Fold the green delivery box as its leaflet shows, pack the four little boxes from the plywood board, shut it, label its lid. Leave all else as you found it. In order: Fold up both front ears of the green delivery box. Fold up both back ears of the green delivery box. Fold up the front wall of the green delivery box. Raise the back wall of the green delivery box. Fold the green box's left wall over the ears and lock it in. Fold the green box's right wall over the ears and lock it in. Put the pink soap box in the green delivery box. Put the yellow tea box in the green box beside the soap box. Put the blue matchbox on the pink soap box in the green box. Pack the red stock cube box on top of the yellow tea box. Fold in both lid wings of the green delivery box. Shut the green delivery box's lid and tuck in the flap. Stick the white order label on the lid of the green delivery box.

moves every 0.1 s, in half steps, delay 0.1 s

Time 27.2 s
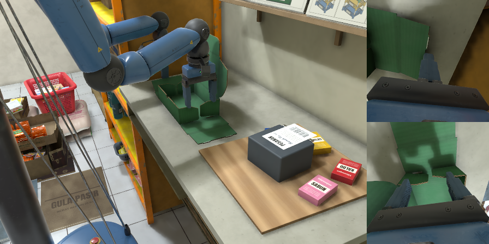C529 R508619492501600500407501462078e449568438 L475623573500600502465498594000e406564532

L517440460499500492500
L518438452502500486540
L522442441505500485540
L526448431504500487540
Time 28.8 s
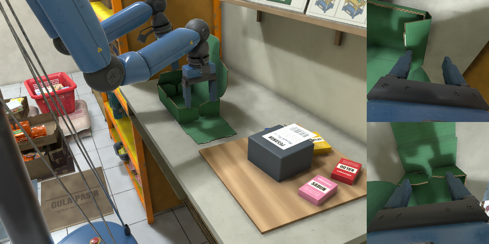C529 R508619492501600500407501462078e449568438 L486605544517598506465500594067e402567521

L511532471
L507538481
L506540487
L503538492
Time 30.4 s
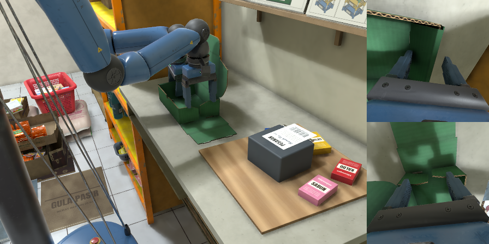C529 R508619492501600500407501462078e449568438 L486626543489595529467469589067e414563519

L502502502500500500460
L502502502500500500460
L502502502500500500460
hold
hold
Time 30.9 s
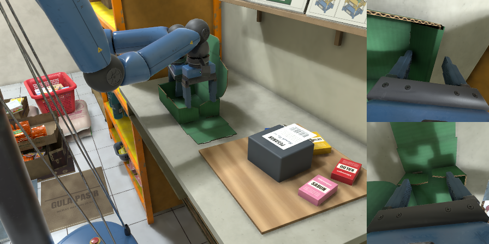C529 R508619492501600500407501462078e449568438 L486627543489595529467469589057e414563519

L500500502500500500463
hold
L500502502502500500500
hold
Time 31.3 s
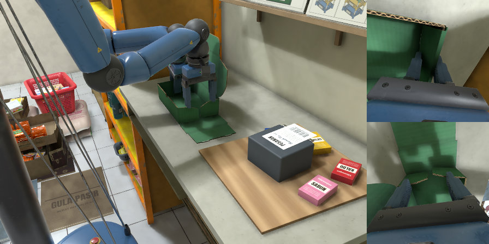C529 R508618492501600500407501462078e449568438 L486626544490595528467470589021e413563519

hold
hold
hold
L502502498508500503497
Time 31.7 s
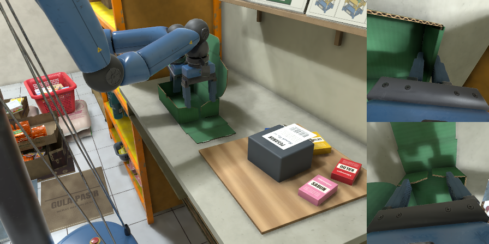C529 R508619492501600500407501462078e449568438 L486626544490595529467470589022e413563519

L502504500513500504500
L502504500515500505500
L502504500517500507507
L502504500517500507500
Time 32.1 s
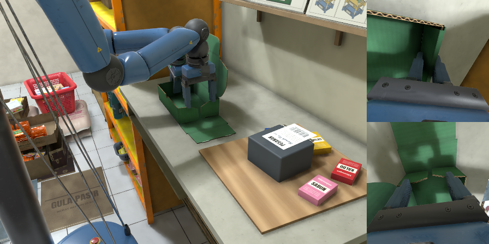C529 R508619492501600500407501462078e449568438 L486627544487593535468463587024e415563518

L502504500519500507507
hold
L502502498511500504507
hold
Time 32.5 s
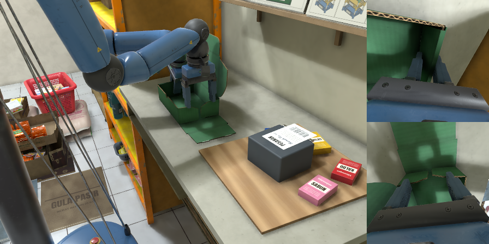C529 R508619492501600500407501462078e449568438 L486627544486591540468458585027e416562517

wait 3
L502502498504500501500
L500502498502502500513
hold
L500500498502500500500
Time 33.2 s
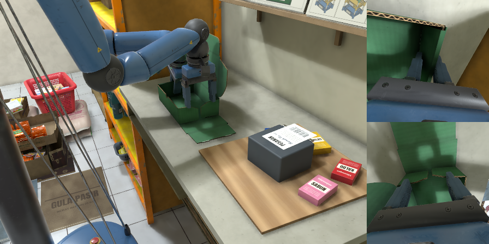C529 R508619492501600500407501462078e449568438 L486627544486591540469458585027e415563517

hold
hold
hold
R498510498 L504502501496500499500
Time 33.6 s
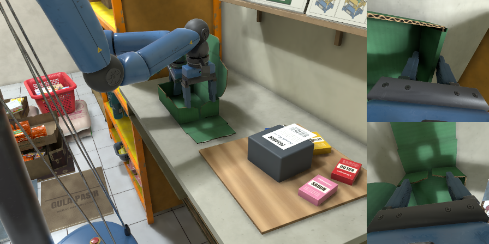C529 R508619492501600501407501462078e449568438 L486627544486590540469457585040e415563517

R496496497 L505504495477500492500
R493482491 L508504489458500485500
R489470468500510500500 L506502487448500481500
R485472443500522500460 L505504485448500481500
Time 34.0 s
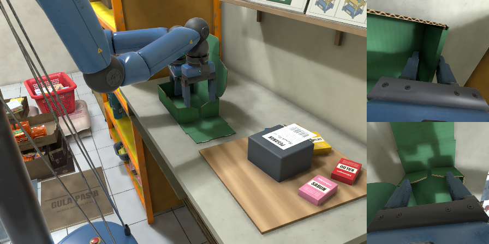C529 R508616490500600500407500463078e447568436 L487628543493598520466479592040e411564521

R490484439500538500460 L505514485468500486500
R500496449500552500460 L502528486
R510502455498558502460 L502532490
R515504458498558502460 L503528496
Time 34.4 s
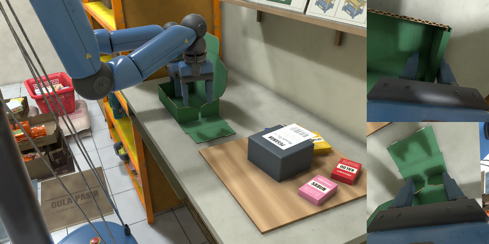C529 R506613478500600500400501495048e443570431 L488632540500600500466500594040e410564522

R517508460500558500460 L502516500
R517510462500556500500
R519510463500556500500
R522512465500558500500
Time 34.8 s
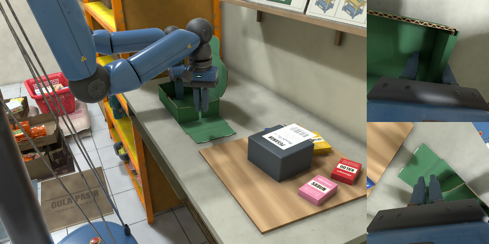C529 R509614469500600500408500538000e442570428 L488633539501600500466501594040e411564523

R524514466498558500500
R526516468498558500500
R525518472500556500500
R525524474500556500500
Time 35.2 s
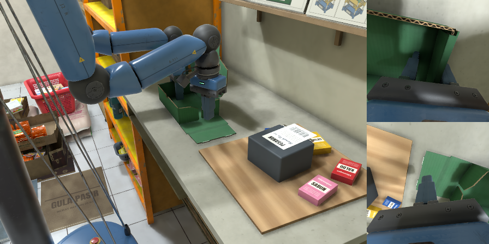C529 R514618461500600500433500575000e443570427 L488633539501600500466501594040e410564523

R522532477500552500500
R517542481500544500500
R512546488500524500500
R507544493
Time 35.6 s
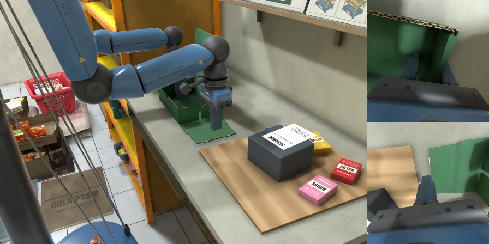C529 R519626456500600500464500593000e445570427 L488633539501600500466501594040e410564523

R505526497
R502508500
hold
hold
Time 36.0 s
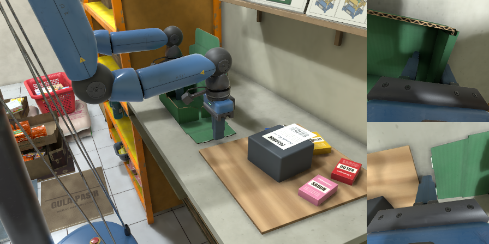C529 R519630456500600500465500594000e445570427 L488633539501600500466501594040e410564523

hold
hold
R504502501
hold
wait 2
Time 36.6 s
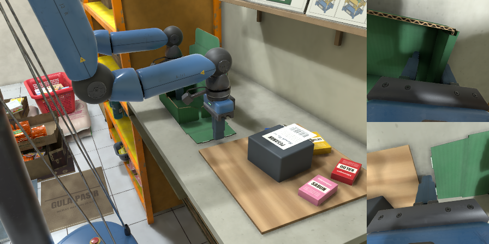C529 R519630456500600500464500593000e445570427 L488633539501600500466501594040e410564523

R499516504496502497500
R497530508492502497500
R493522515
R494504521498500500500
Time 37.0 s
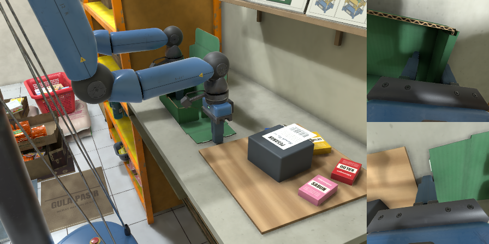C529 R519634457502600497465504594000e445570428 L488633539501600500466501594040e411564523

R495502517
R498500514
R498488514506500503500
R498474514510500504500
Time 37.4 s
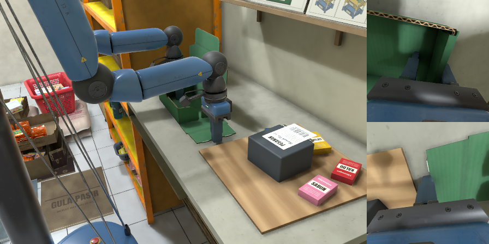C529 R518633458502600496466504594000e445570428 L488633540501600500466500594040e410564523

R495462517
R494454521
R491448527504500503500
R490444535504500501500
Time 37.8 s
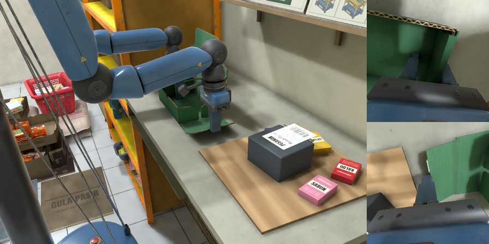C529 R517623461501600499465501594000e445570428 L488633540501600500466500594040e410564523

R487442542505500493500
R484438548506500487540
R480442557506500487540
R478450567506500487540
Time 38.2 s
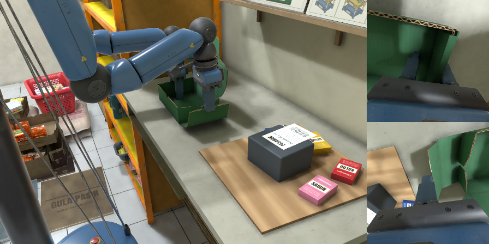C529 R513610471509600502465501594000e443570429 L488633540501600500466500594040e410564523

R475460573506500487540
R476472571506500489540
R486488544505500495540
R497498516502500498534
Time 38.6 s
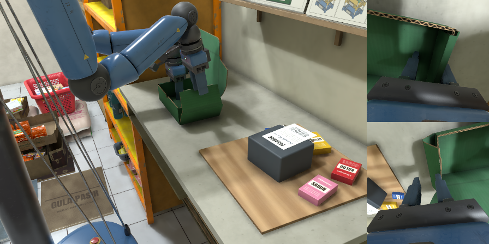C529 R508603485517598506465501594048e442570431 L488633540501600500466500594040e411564523

hold
hold
R494510525
R484520548
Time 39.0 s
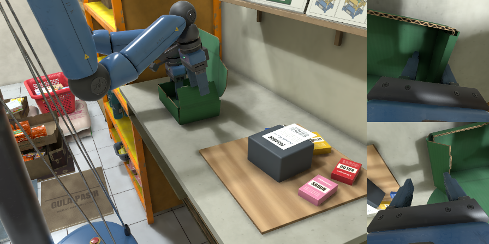C529 R507604487517598506465500594067e442570432 L488633540501600500466500594040e410564523

R486528546
R491532531
R494534521
R498538514
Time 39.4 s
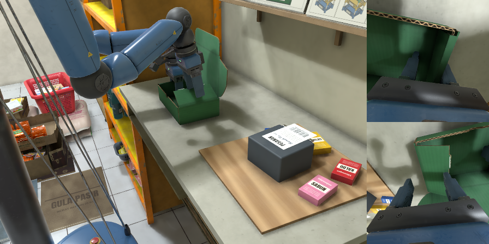C529 R505611495517598506465501594067e442570434 L488633540501600500466500594040e410564523

R499538508
R499536504498500502500
R502530498489500502500
R503524494479500505500
